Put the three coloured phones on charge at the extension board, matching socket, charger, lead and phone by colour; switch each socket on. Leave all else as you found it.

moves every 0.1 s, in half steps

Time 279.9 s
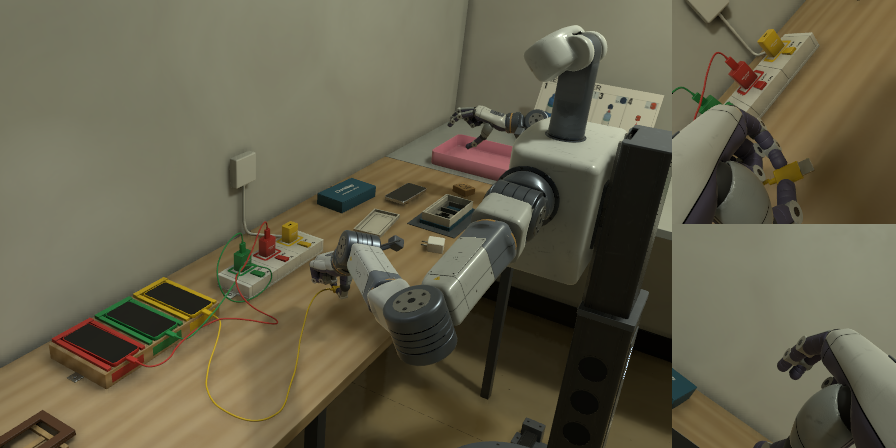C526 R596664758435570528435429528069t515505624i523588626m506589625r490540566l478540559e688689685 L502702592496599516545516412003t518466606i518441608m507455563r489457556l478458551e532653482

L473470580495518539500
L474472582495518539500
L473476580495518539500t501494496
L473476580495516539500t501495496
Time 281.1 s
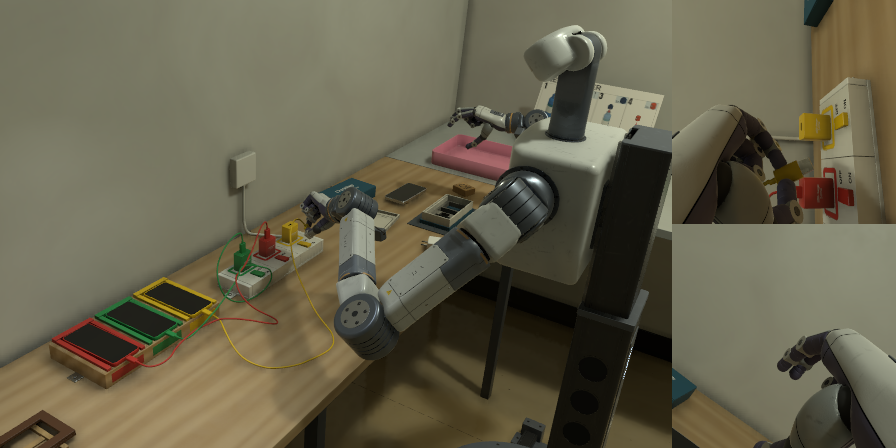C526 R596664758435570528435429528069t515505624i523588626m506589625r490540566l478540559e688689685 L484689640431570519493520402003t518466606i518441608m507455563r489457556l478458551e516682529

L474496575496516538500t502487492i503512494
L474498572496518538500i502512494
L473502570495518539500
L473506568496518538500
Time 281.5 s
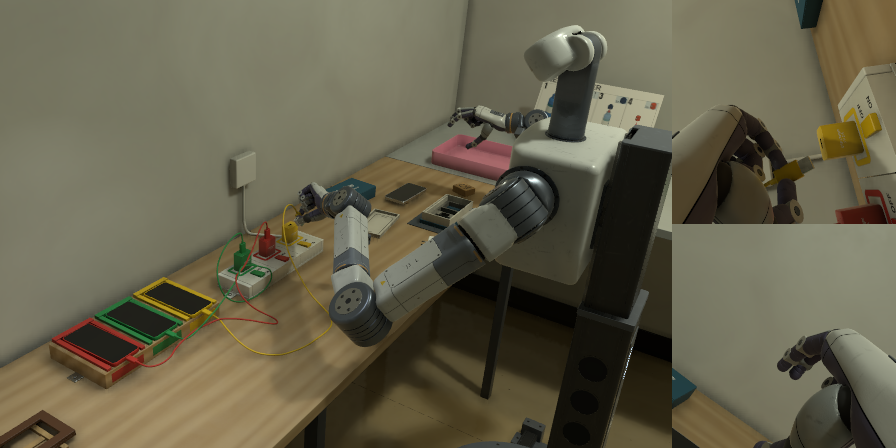C526 R596664758435570528435429528069t515505624i523588626m506589625r490540566l478540559e688689685 L478687655418551526478513403003t518466606i518442608m507455563r489457556l478458551e514683540

L477512562495518536500
L480516553495516534500
L486520538498512527500
L491522522499508518500t501491494i501507497
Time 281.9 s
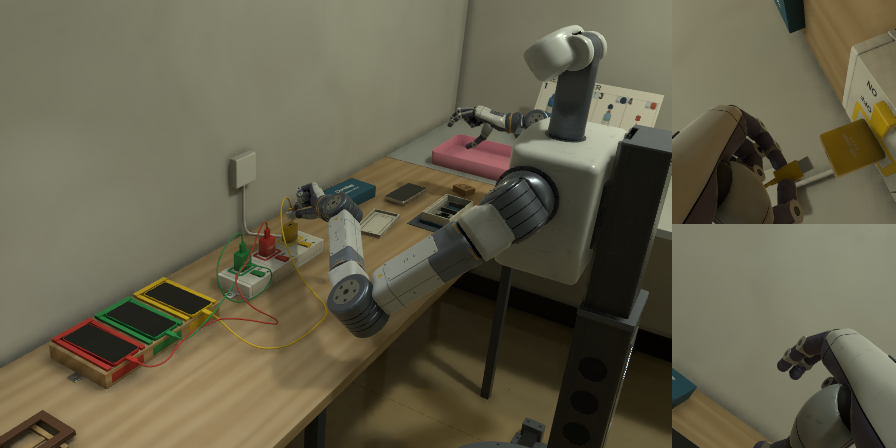C526 R596664758435570528435429528069t515505624i523588626m506589625r490540566l478540559e688689685 L474689666412532534466504406003t518466606i518442608m507455563r489457556l478458551e514683547

L497516510t501494496i501504499
L497506502500502503500
hold
hold
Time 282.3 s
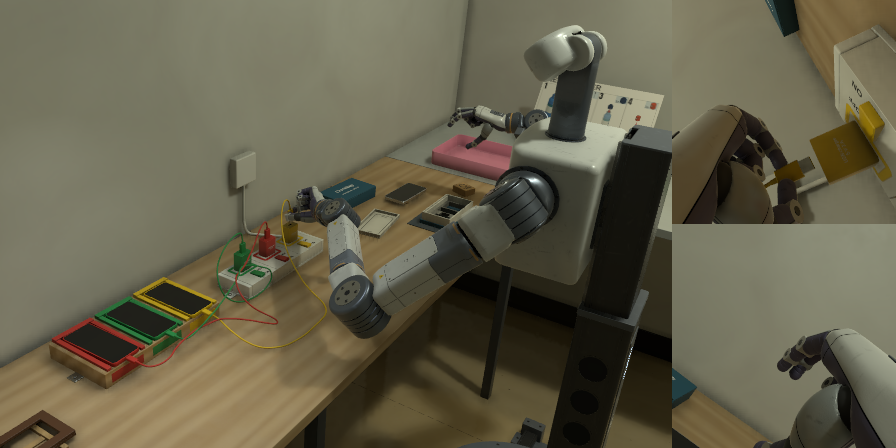C526 R596664758435570528435429528069t515505624i523588626m506589625r490540566l478540559e687689685 L473691667411529536463502407003t518466606i519441608m507455563r489457556l478458551e515684547

hold
L500500500499498506500
L502502499497496510500
L502508499497496510500
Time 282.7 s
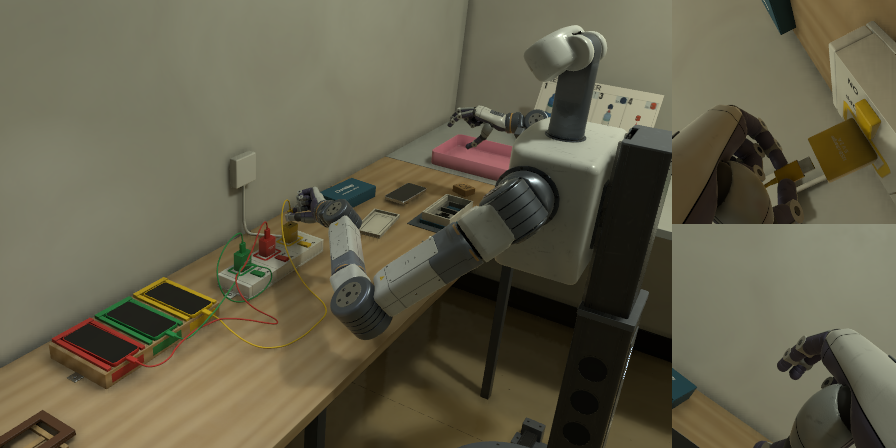C526 R596664758435570528435429528069t515505624i523588626m506589625r490540566l478540559e687689685 L473692667410526534465500406003t518466606i519441608m507455563r489457556l478458551e515685547

L500508500498498507500
L500506500
hold
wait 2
L500502500
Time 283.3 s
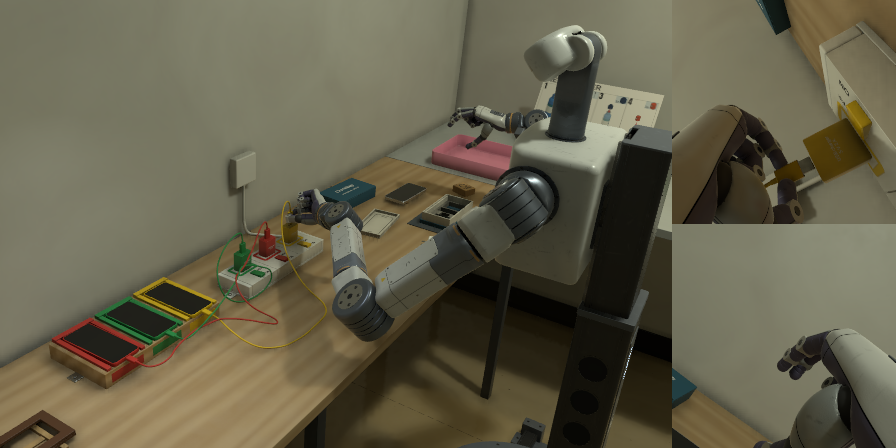C526 R596664758435570528435429528069t515505624i523588626m506589625r490540566l478540559e687689685 L473692667409524533465498406003t518466606i519441608m507455563r489457556l478458551e516686548

L500504500
hold
L500504500
hold
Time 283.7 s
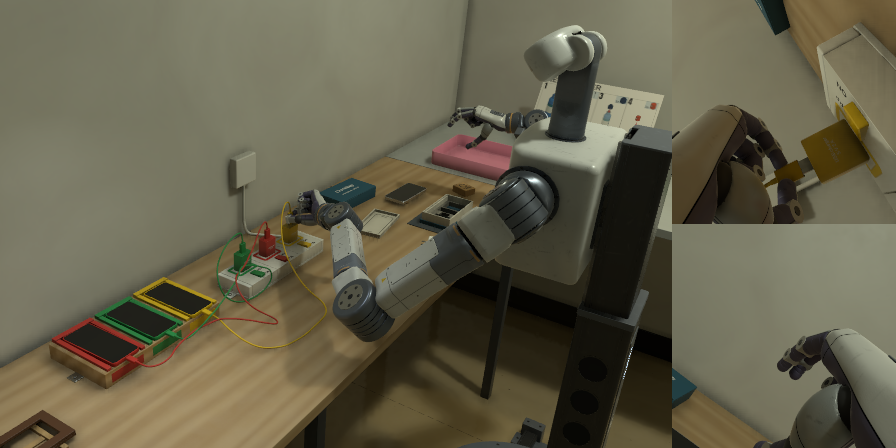C526 R596664758435570528435429528069t515505624i523588626m506589625r490540566l478540559e687689685 L473693667409524533465498406003t518466606i519441608m507455563r489457556l478458551e517687548

hold
hold
L500506500503500498500t501492494i501506497
L500512500506498495500i501507497
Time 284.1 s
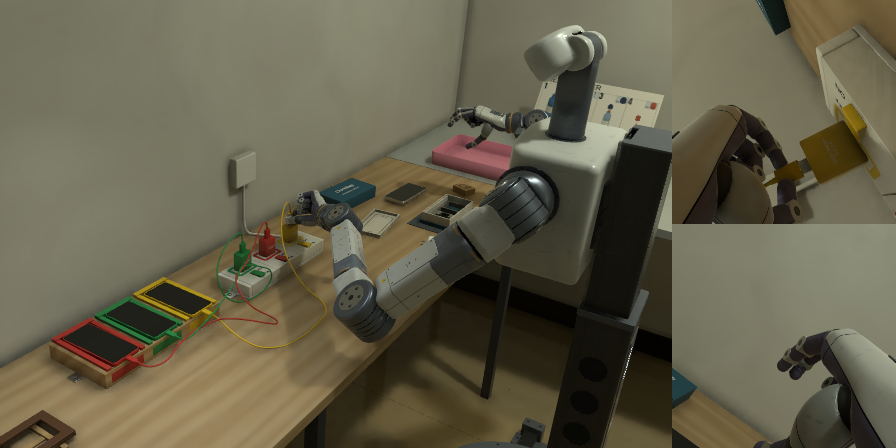C526 R596664758435570528435429528069t515505624i523588626m506589625r490540566l478540559e687689685 L473694667409524534465500406003t518466606i519441608m507455563r489457556l478458551e517687548

L500516500506498495500t501491494
L500516500505500496500t502490493i501509495
L498518501503500498500t503488492i502511494
L498520501503500498500t504486491i503513493
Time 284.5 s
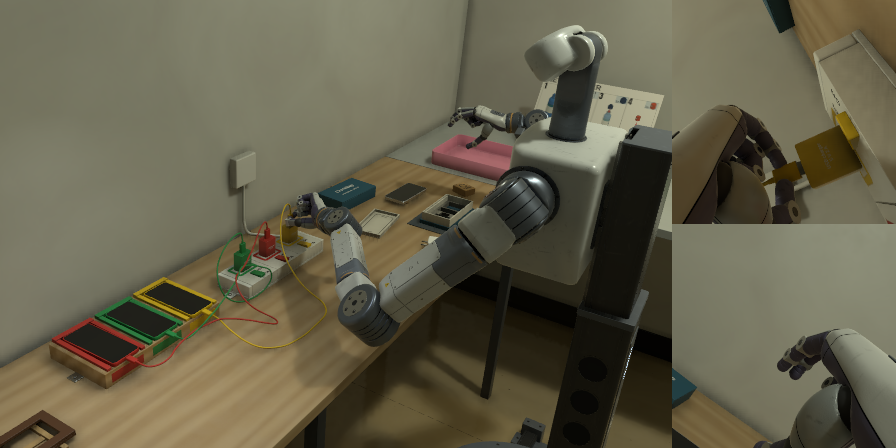C526 R596664758434570528435429528069t515505624i523588626m506589625r490540566l478540559e687689685 L473695667409525534466504406003t516466605i519441608m507455563r489457556l478458551e519689548

Lt504484490i503514492
L500516500t504483488i501517490
Lt505482488i501518489
Li503517490
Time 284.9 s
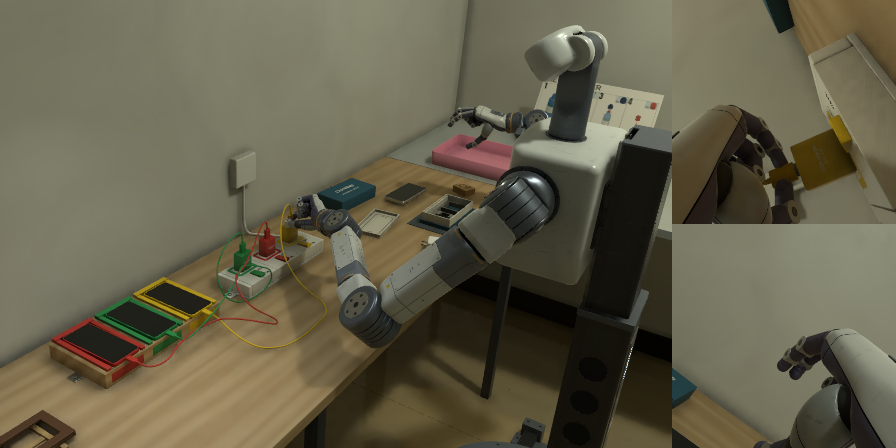C526 R596664758434570528435429528069t515505624i523588626m506589625r490540566l478540559e687689685 L473696667409525534466505406002t516465606i519441608m507455563r489457556l478458551e520690548

hold
hold
L501512502499496496500t506480485i504518489
L501516502501494494500i504519489
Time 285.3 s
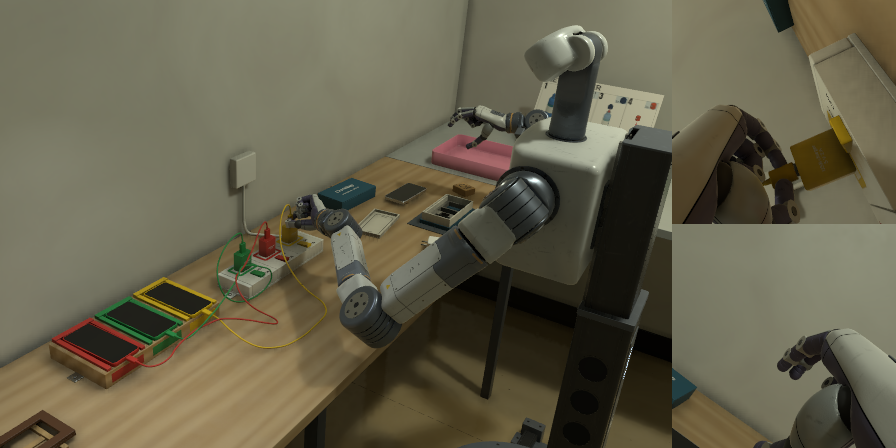C526 R597664758434570528435429528069t515505624i523588626m506589625r490540566l478540559e687689685 L473696667409526533467505406002t516465606i518441608m507455563r489457556l478458551e520690548

L501518502502494493500t506479485
L501522502501496494500
L501526502
L501530502499498496500
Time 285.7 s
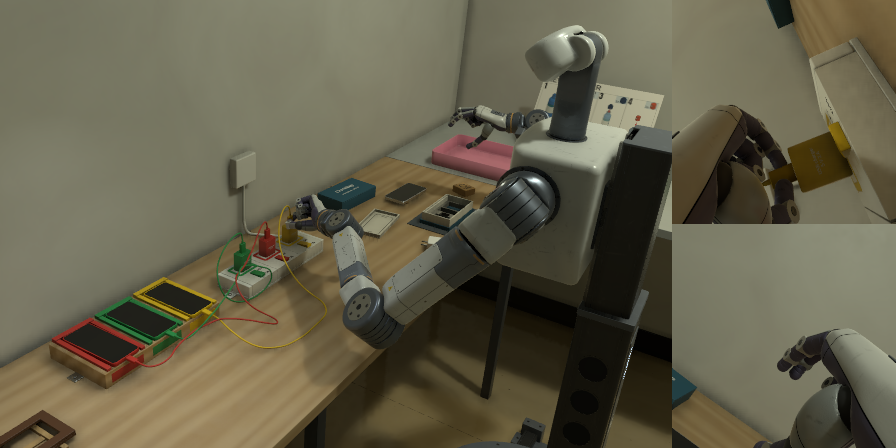C526 R597664758434570528435429528069t515505624i523588626m506589625r490540566l478540559e687689685 L473697667409527531470507405002t515465606i518442608m507455563r489457556l478458551e521692549

hold
hold
Lt505481486i505520485
hold
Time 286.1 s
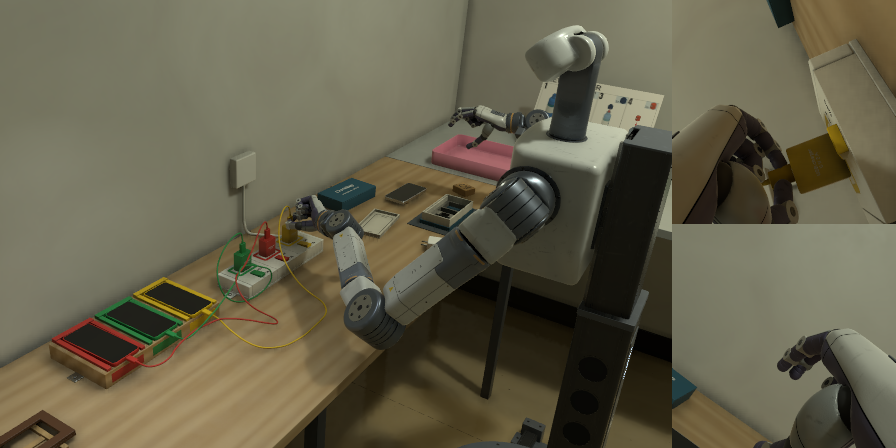C526 R597664758434570528435429528069t515505624i523588626m506589625r490540566l478540559e687689685 L473697667409528531470508405002t515465606i518442608m507455563r489457556l478458551e522692549

hold
L501514502499500498500t503489494i502511494
L500506500500500500500t501500500i500501500
L500502500t500502500i500498500
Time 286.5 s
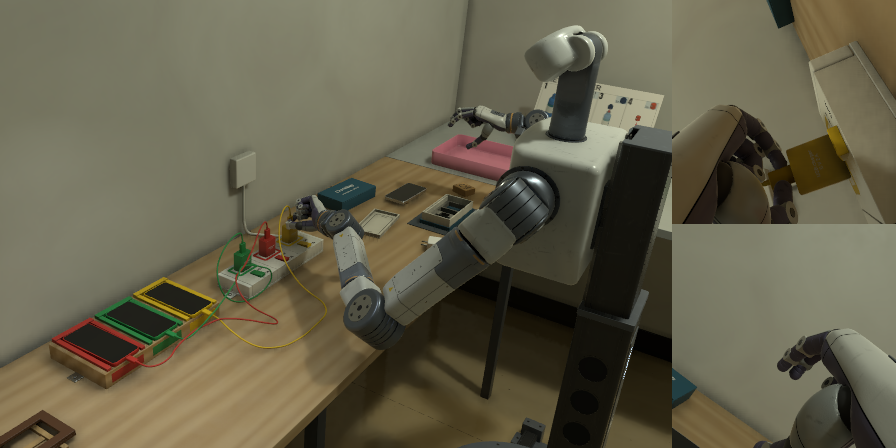C526 R597664758434570528435429528069t515505624i523588626m506589625r490540566l478540559e687689685 L473697667409528531470508405003t514466607i518441608m507455563r489457556l478458551e522692549

L500498500t501504500i500496500
L505490496t501506500i499493500m500501503r500501502l500501501
L514482495t502505500m500501507r501503503l501503503
L526474491t502502500i500497500m500502507r500502506l501502505
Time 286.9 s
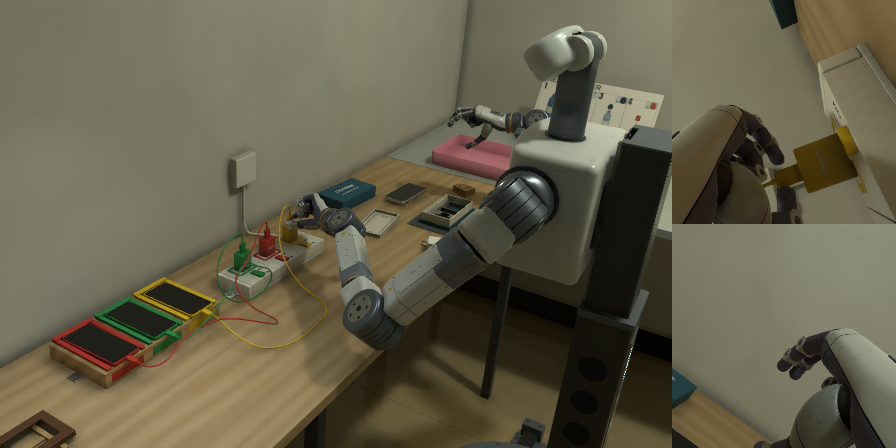C526 R596664758435570528435429528069t515505624i523588626m506589625r490540566l478540559e688689685 L475695666409528531470508405011t516472606i517434608m507456568r490460558l478461553e522692548

L534468489i500500499m500500506r500501504
L532470489m500500505r500500503l500500502
L526476491r500500502l500500502
L514486495r500500502
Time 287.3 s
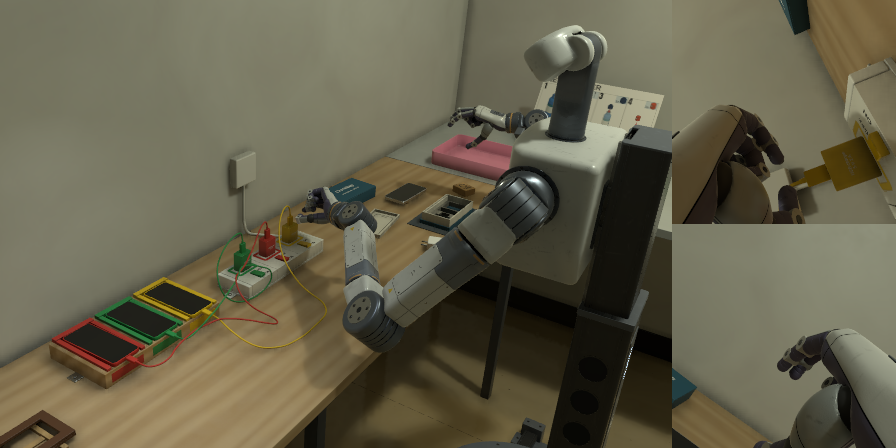C526 R596664758435570528435429528069t515505624i523588626m506589625r490540566l478540559e687689685 L481690664409528531470508405011t517472607i517435607m507457573r490460563l478461557e522692546

Lr500500502
L500500500r500500502l501500502
Lr500500502
hold
Lt504498501i500497502m500500502r500500501l500500501
Lt525486502i498479509m499500514r500501505l500500502
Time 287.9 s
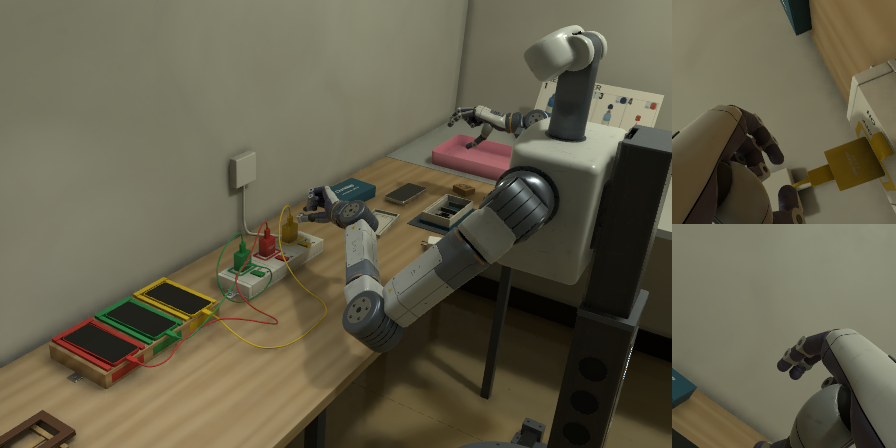C526 R596664758435570528435429528069t515505624i523588626m506589625r490540566l478540559e688689685 L481690664409528531470508405011t518471607i517434608m507457574r490460566l479461559e522692546

Lt542469495i501454508m497471546r498492534l500501513
Lt543453482i504438494m497419543r494450553l492479540
Lt521446470i508451485m499399512r491406531l481436537
Lt497453469i509471482m501426485r492407495l480420509
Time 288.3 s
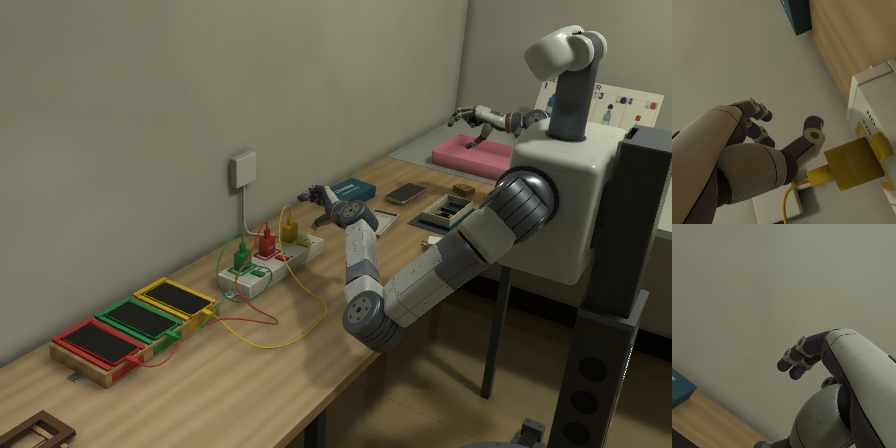C526 R596664758435570528435429528069t515505624i523588626m506589625r490540566l478540559e687689685 L481690664409528531470508405034t569424593i521369608m503382624r483410621l471438602e522692546

Lt487471480i506488489m501470483r499446477l487444488
Lt493490492i502499499m500494495l497481488
Lt497506505i494522518m499521512r502505504
Lt494523513i491555529m499568515r503549521l503520511
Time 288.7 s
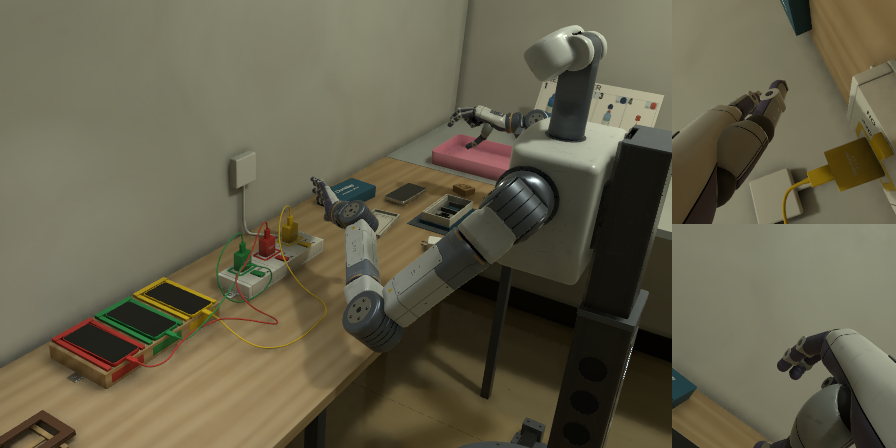C526 R596664758435570528435429528069t515505624i523588626m506589625r490540566l478540559e687689685 L481690664409528531470508405022t558399575i524365606m504358612r482359601l458384591e522692546

Lt484536513i492579521m501595482r506591501l512560507
Lt471544503i498570505m503574454r507587461l517572481
Lt473536495i501539497m502533456r505548451l513551461
Lt481523495i501511498l509517464
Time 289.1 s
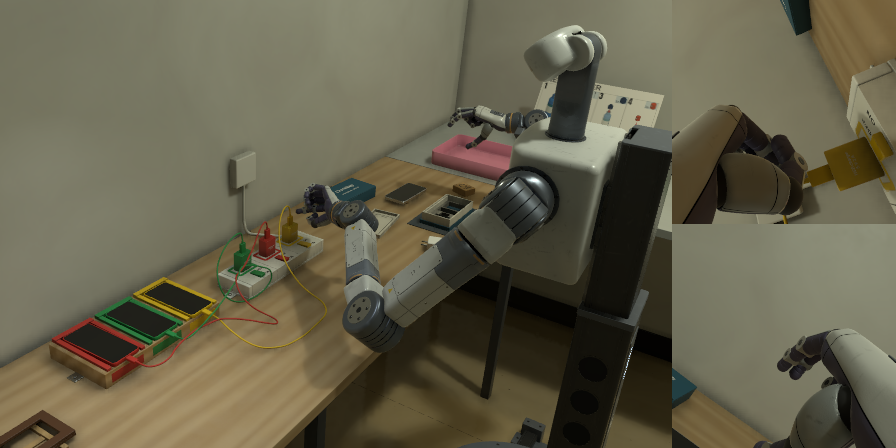C526 R596664758435570528435429528069t515505624i523588626m506589625r490540566l478540559e687689685 L481690664409528531470508405000t531445585i517449625m506456581r490459579l475459577e522692546

Lt492508497i500502500m500501494
Lt498502499i499500500m500500497r500500494l501500494
L500496500503498498500t498502498i500502499
L502488499508496494500t498502499i500503499
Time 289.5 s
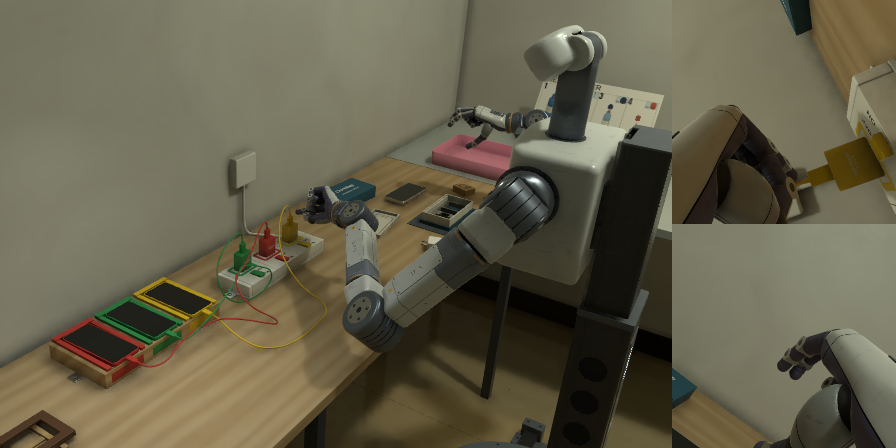C526 R596664758435570528435429528069t515505624i523588626m506589625r490540566l478540559e687689685 L481689664409528531471509405000t523454581i517450625m506457574r490460567l477461560e522692546

L504486499515492486500
L506488498521488482500
L506494495523484478500e535532513
L506498495525482476500e539534515
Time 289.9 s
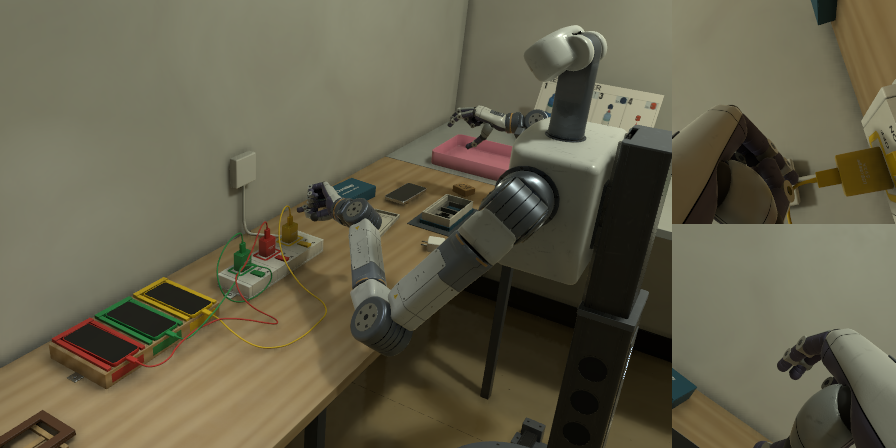C526 R596664758435570528435429528069t515505624i523588626m506589625r490540566l478540559e688689685 L482687664411535528480524405000t521456581i517452625m506457574r490460566l478461560e527697548

L505502494526482475500
L508504494526482475500
L508504494525482476500
L508506494528482477500
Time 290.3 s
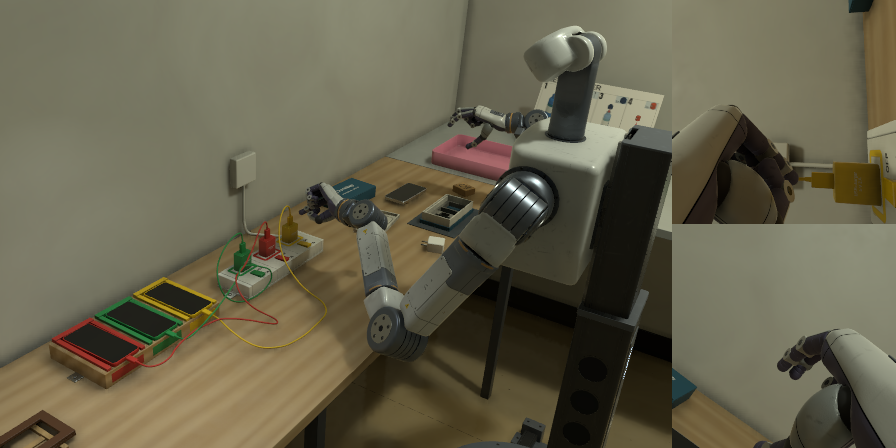C526 R596664758435570528435429528069t515505624i523588626m506589625r490540566l478540559e688689685 L483688662414546524497542409000t521456581i517452625m506457574r490460566l478461560e536703552

L505508494528482477500e552528519
L506512491526482475500e540518513
L506510491525482476500e527512510
L507512492526482475500e522510509
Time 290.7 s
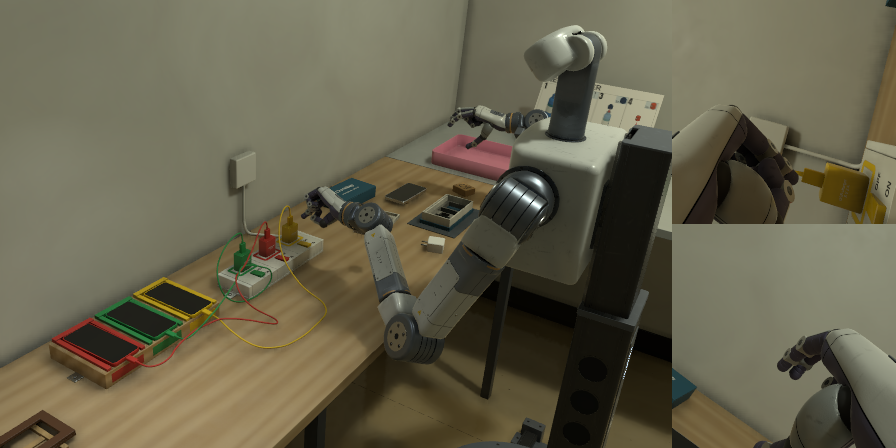C526 R596664758435570528435429528069t515505624i523588626m506589625r490540566l478540559e687689685 L485690661420555524516557419000t521456581i517452625m506457574r490460566l478461560e544707555

L505512494526482475500e518508507
L506512495526482475500e515506506
L505514494526482475500e514506505
L507516492525482476500e512506503
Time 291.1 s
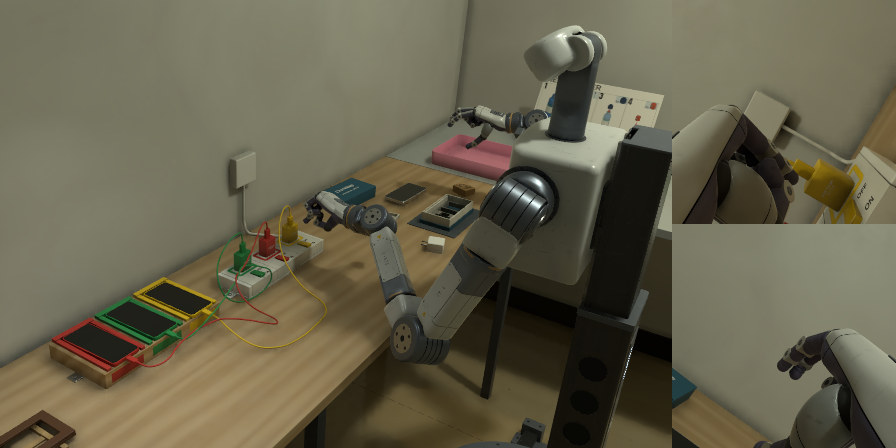C526 R596664758435570528435429528069t515505624i523588626m506589625r490540566l478540559e687689685 L486693659428564525535566433000t521456581i517452625m506457574r490460566l478461560e547709556

L507518492525482476500e511504502
L505518494526482475500e510502500
L504520495526484475500e507502500
L504520495525484476500e504502499
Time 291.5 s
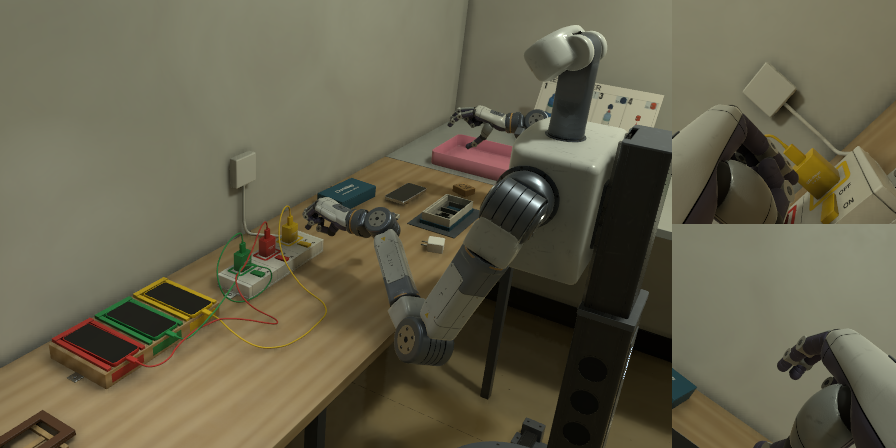C526 R596664758435570528435429528069t515505624i523588626m506589625r490540566l478540559e687689685 L487697658436571529554569451000t521456581i517452625m506457574r490460566l478461560e549709556

L504522495521486482500e500502497
L502520496516488485500e499500496
L502518496508492491500e500500497
hold
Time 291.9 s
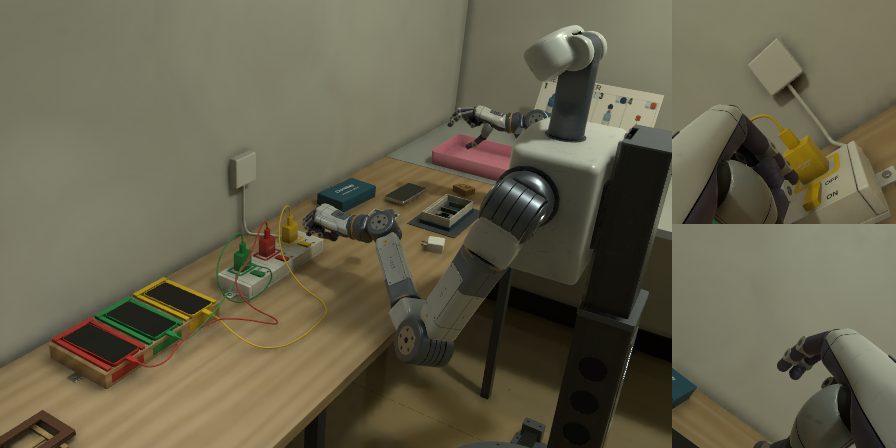C526 R596664758435570528435429528069t515505624i523588626m506589625r490540566l478540559e688689685 L488701657441574533564567464000t521456581i517452625m506457574r490460566l478461560e549710555

L500504500502500499500
hold
hold
L500512500e494498495
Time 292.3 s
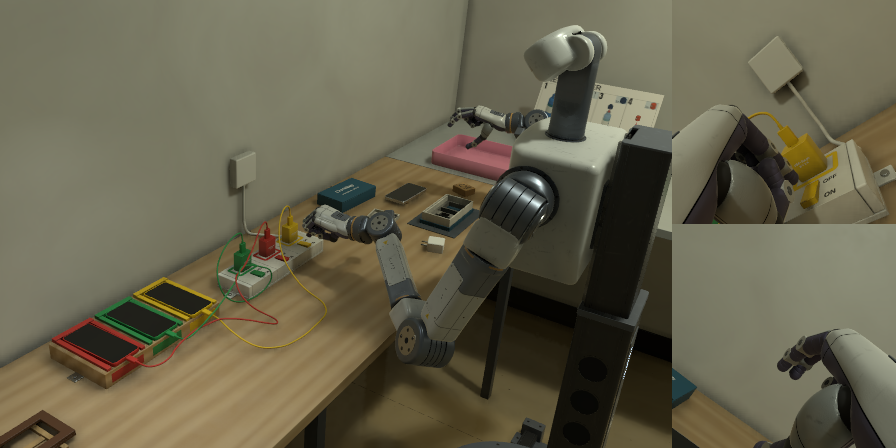C526 R596664758435570528435429528069t515505624i523588626m506589625r490540566l478540559e687689685 L488702657442574533565567464000t521456581i517452625m506457574r490460566l478461560e549710555

L500522500e490498490
L500530500e488496487
L500530500e490496487
L500528500
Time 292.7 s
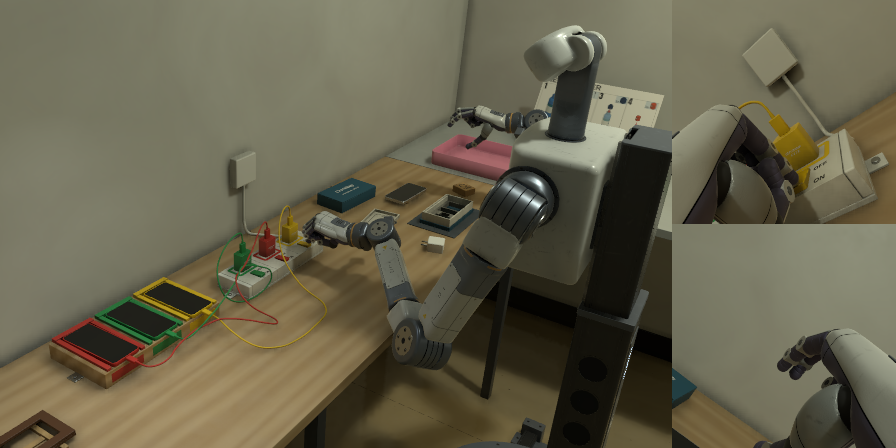C526 R596664758435570528435429528069t515505624i523588626m506589625r490540566l478540559e688689685 L488707657442574533565567464000t521456581i517452625m506457574r490460566l478461560e548709553

L500526500
L499524498
L497518500
L496496501
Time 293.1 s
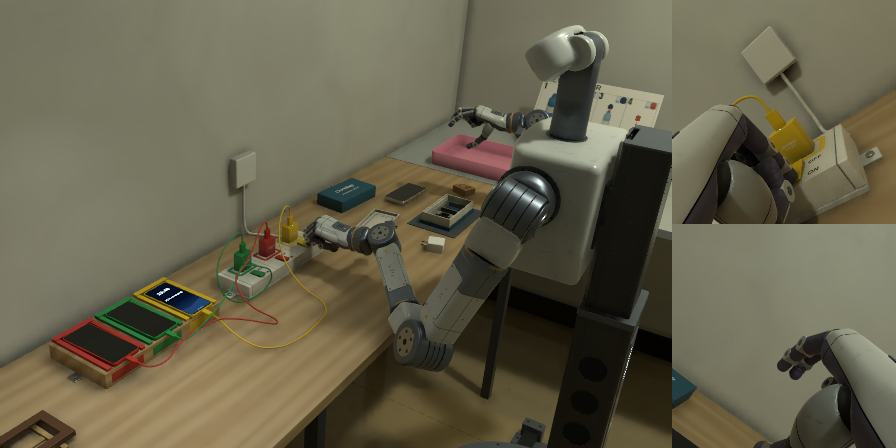C526 R597664758434570528435429528069t515505624i523588626m506589625r490540566l478540559e687689685 L489708657441573534564568464000t521456581i517450625m506457574r490460566l478461560e548709552

L492478496
L479468476i501503499
L465468451e485494464
L453480428
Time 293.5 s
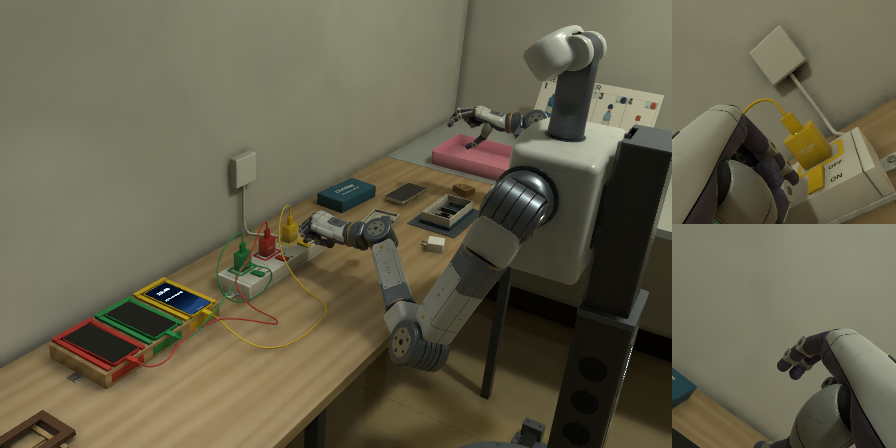C526 R596665758435570528435429528069t515505624i523588626m506589625r490540566l478540559e687689685 L485704653442574533565567464000t521456581i518453624m506457574r490460566l478461560e546708549

L450494420i500499500
L453506428
L465514447i499500500
L481522472i499500500
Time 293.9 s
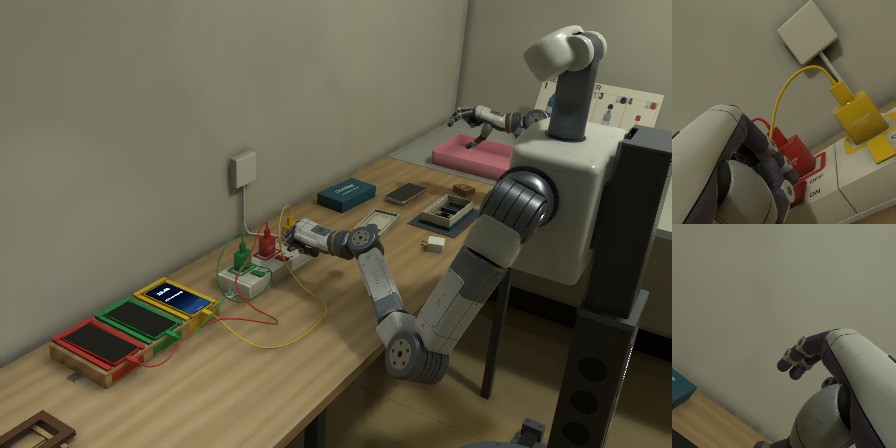C526 R596664758435570528435429528069t515505624i523588626m506589625r490540566l478540559e687689685 L476704639442574533565567464000t521456581i517452624m506457574r490460566l478461560e543706537

L493530488
L499530498e506502495
L500528500i500501500
L500524500i500501500
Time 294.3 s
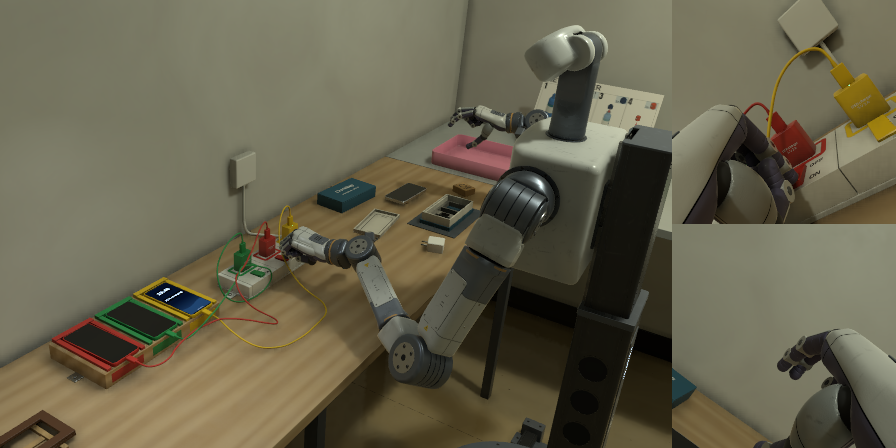C526 R597664758434570528435429528069t515505624i523588626m506589625r490540566l478540559e688689685 L475708638441574533565568464000t521456581i517452625m506457574r490460566l478461560e544707535

L497516502i500499500
L496496501i500502499
L496474501
L497448500i500499500
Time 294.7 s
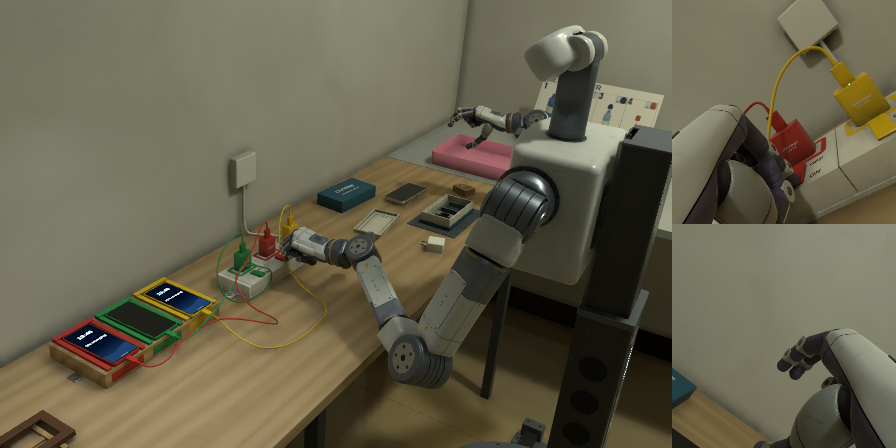C526 R596665758435570528435429528069t515505624i523588626m506589625r490540566l478540559e687689685 L475707638442574533565567464000t521456581i518454624m506457574r490460566l478461560e544706535

L498434491i500499501
L487446460
L473470428i500498501e478470431
L462490406e484462406
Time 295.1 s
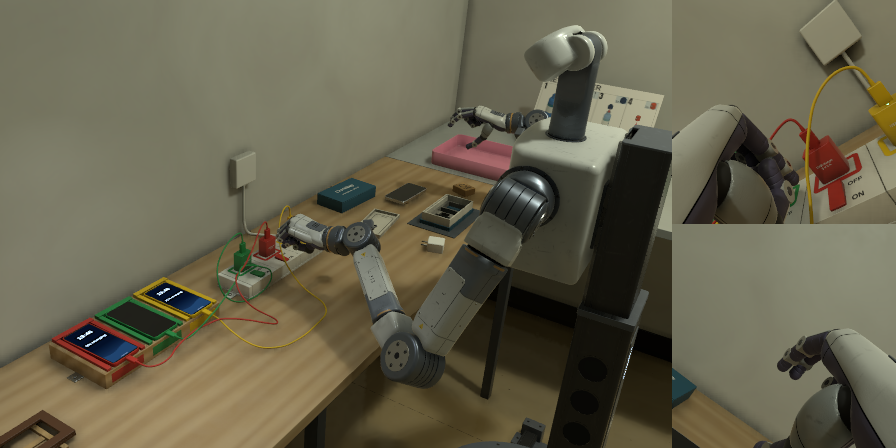C526 R597665758434570528435429528069t515505624i523588626m506589625r490540566l478540559e688689685 L473697631442574533565567464000t521456581i518453624m506457574r490460566l478461560e539703529

L460502405e493462405
L465518424
L472534453
L478542484
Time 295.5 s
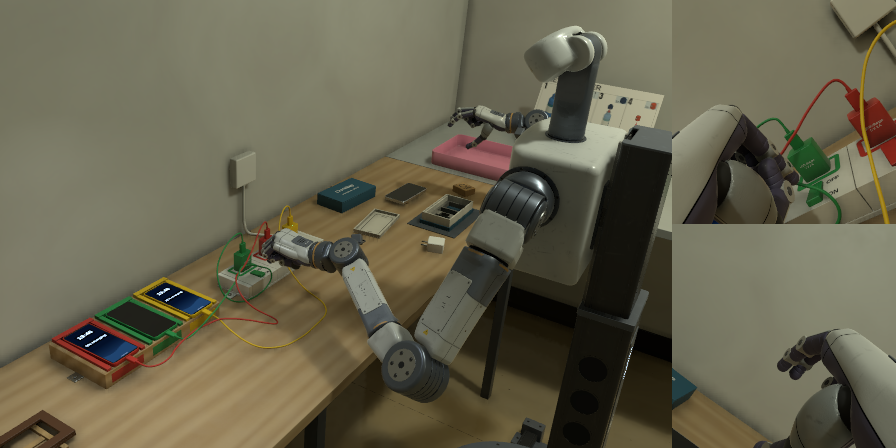C526 R596664758434570528435429528069t515505624i523588626m506589625r490540566l478540559e687689685 L466699616442574533565567464000t521456581i518453624m506457574r490460566l478461560e540697515

L482542503
L484534512
L487530512
L492528509
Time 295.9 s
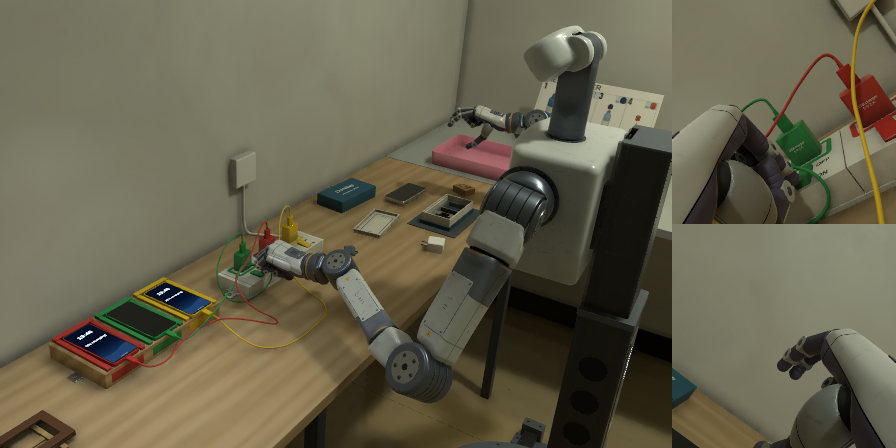C526 R596664758435570528435429528069t515505624i523588626m506589625r490540566l478540559e688689685 L462707617442574533565567464000t521456581i518453624m506457574r490460566l478461560e541700517

L496528505
L500526503
L497516502i499499500
L496502501
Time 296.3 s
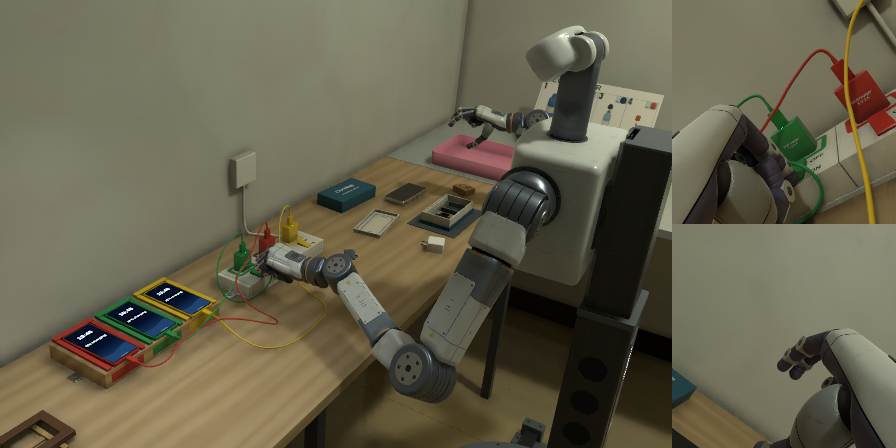C526 R597664758434570528436429528069t515505624i523588626m506589625r490540566l478540559e687689685 L462708617441573534564568464000t521456581i517452624m506457574r490460566l478461560e543701518

L497484500i499499500
L507468492e484482485
L518456487
L522460483i500498501
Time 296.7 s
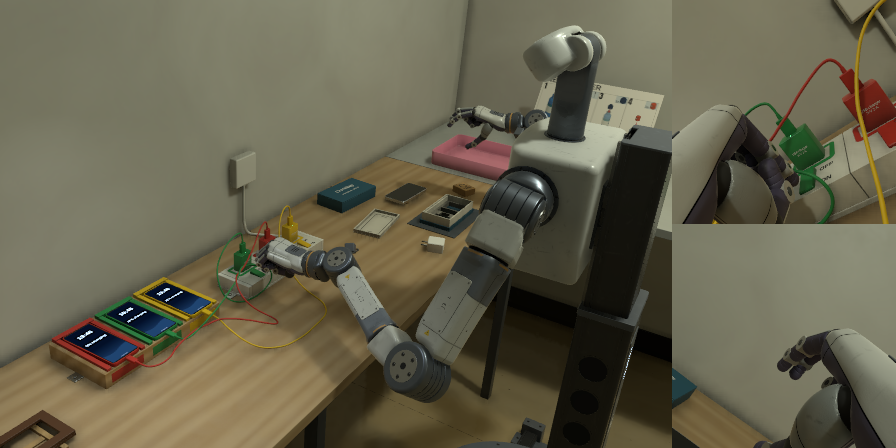C526 R596664758435570528435429528069t515505624i523588626m506589625r490540566l478540559e688689685 L463703616442574533565567464000t521456581i517454624m506457574r490460566l478461560e540698515

L518470487
L510484493
hold
hold
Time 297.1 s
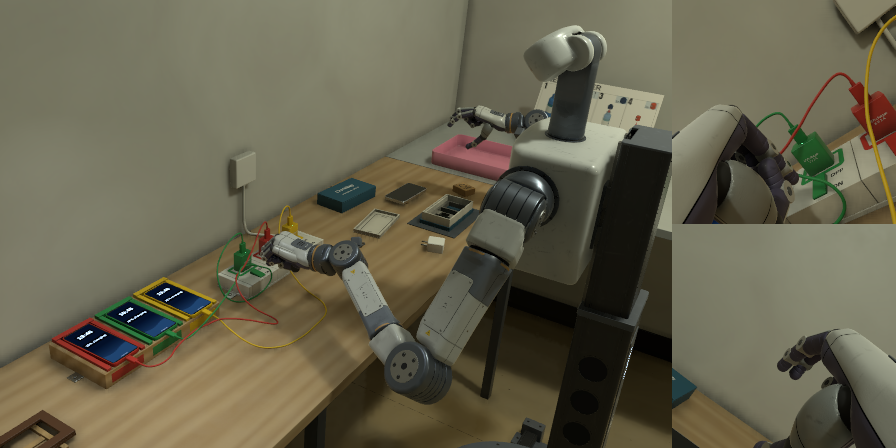C526 R596664758435570528435429528069t515505624i523588626m506589625r490540566l478540559e687689685 L466699614442574533565567464000t521456581i518452625m506457574r490460566l478461560e540697513

hold
L511484494
L522468489
L537448479
L546436475
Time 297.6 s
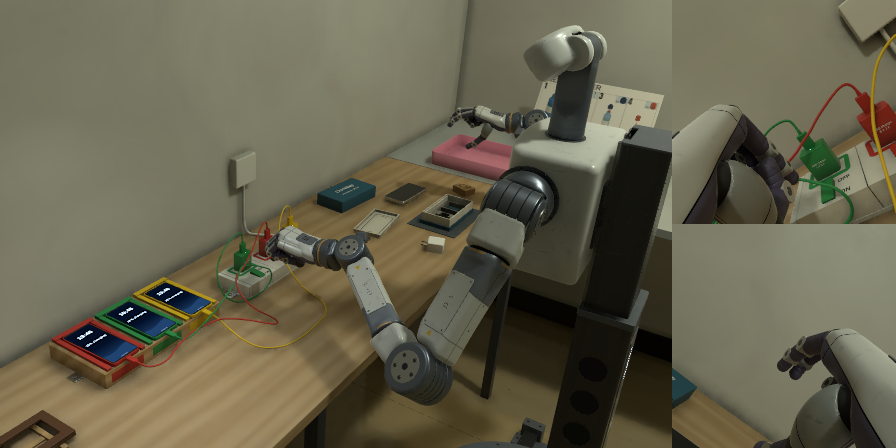C526 R596664758435570528435429528069t515505624i523588626m506589625r490540566l478540559e688689685 L470694612442574533565567464000t521456581i518452625m506457574r490460566l478461560e540695510

L553426470e491470464
L554422469e486468465
L553428470e486470471
L546438475e487476480
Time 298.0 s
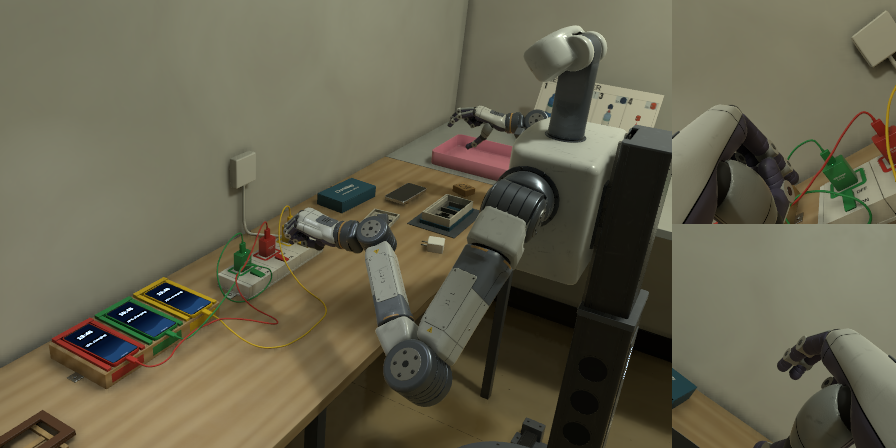C526 R596665758434570528435429528069t515505624i523588626m506589625r490540566l478540559e687689685 L480679606442574533565567464000t521456581i518452625m506457574r490460566l478461560e538689504

L534454482
L522468489
L511482494
hold
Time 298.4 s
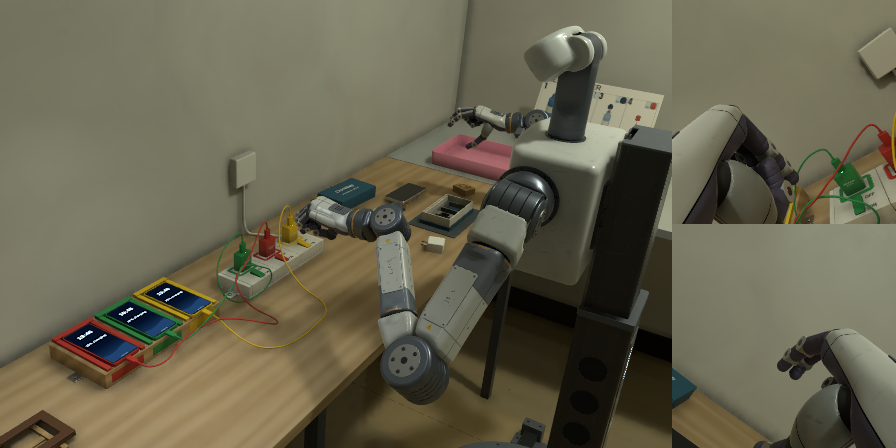C526 R596664758435570528435429528069t515505624i523588626m506589625r490540566l478540559e688689685 L485672603442574533565567464000t521456581i518452625m506457574r490460566l478461560e536687502

hold
hold
Lt500499502i499497501m500500501
Lt499502518i499483504m500499512r500501505l500500501
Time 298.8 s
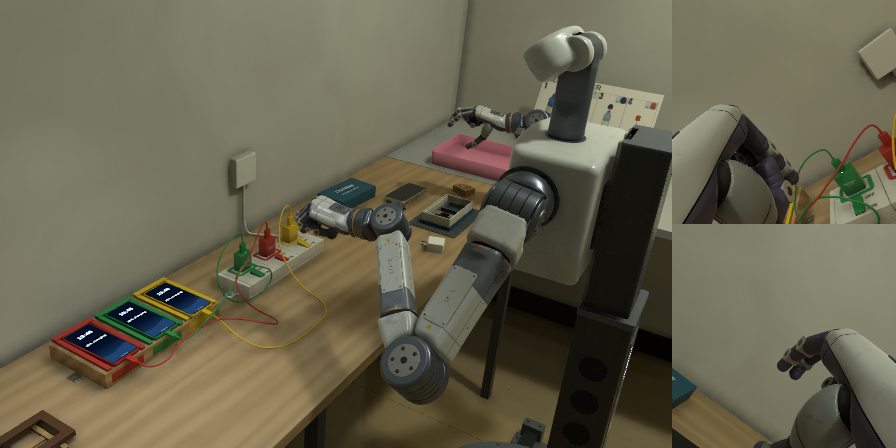C526 R596664758435570528435429528069t515505624i523588626m506589625r490540566l478540559e688689685 L485672603442574533565567464000t521456581i517451625m506457574r490460566l478461560e536687502

Lt496519538i500465504m499490532r500499525l501502514
Lt495542539i502455500m498461546r498472550l499490538
Lt495551523i505461496m498441536r497445548l495457545
Li502476495m499450516r498438525l494435525
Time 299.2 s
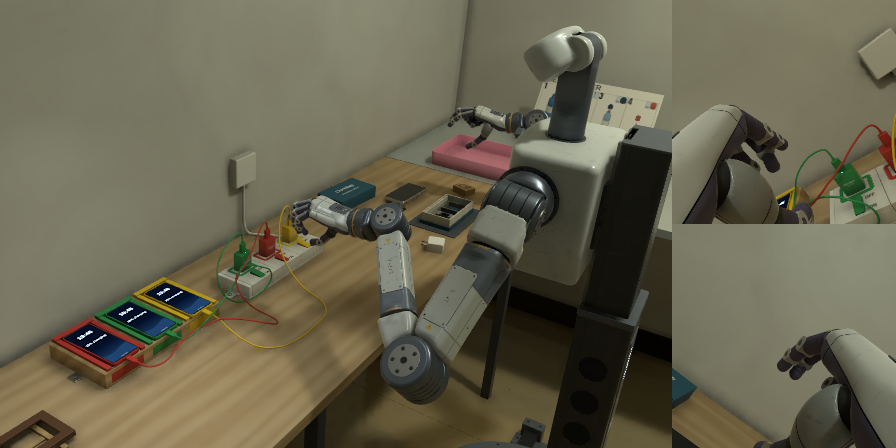C526 R596664758435570528435429528069t515505624i523588626m506589625r490540566l478540559e688689685 L485672603442574533565567464066t516494626i519405627m504421624r488435618l476449601e536687502

Lt499518497i502489497m500475501r500465505l496451504
Lm500491499r500483498l499476493
Lt500503499r500493499l500491496
hold
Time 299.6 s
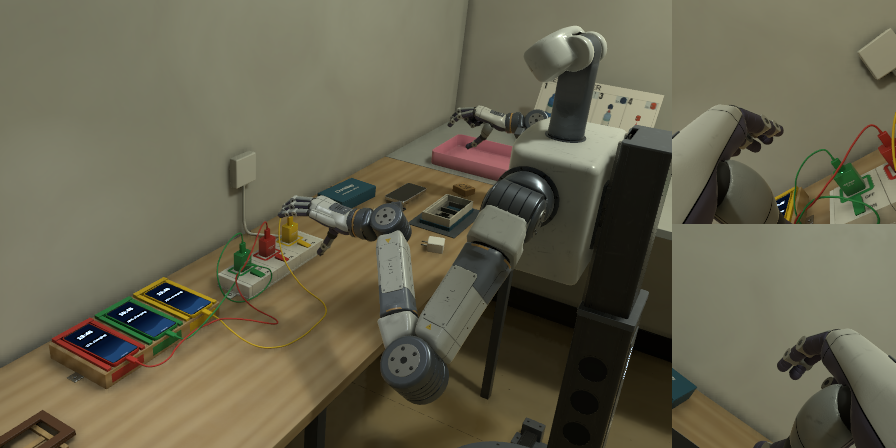C526 R596664758435570528435429528069t515505624i523588626m506589625r490540566l478540559e688689685 L485672603442574533565567464096t515511623i521394624m504394625r487395622l472397603e536687502

hold
hold
hold
hold
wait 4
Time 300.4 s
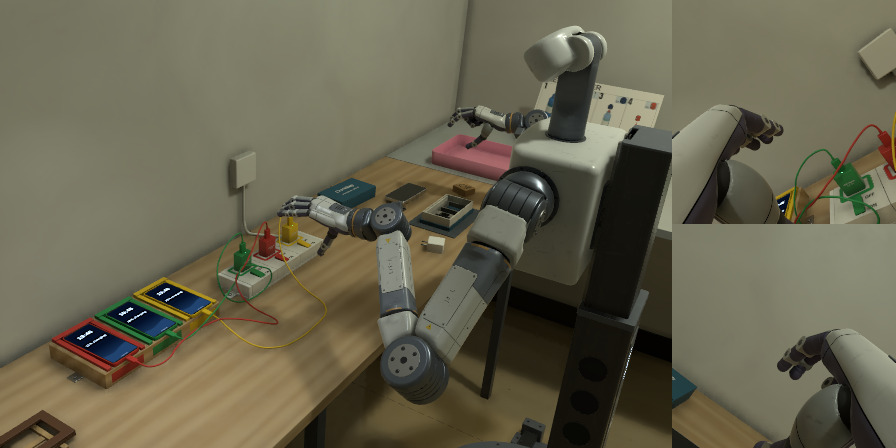C526 R596664758435570528435429528069t515505624i523588626m506589625r490540566l478540559e688689685 L485672603442574533565567464096t515512623i521394624m504393625r487394622l472397603e536687502

hold
hold
hold
hold
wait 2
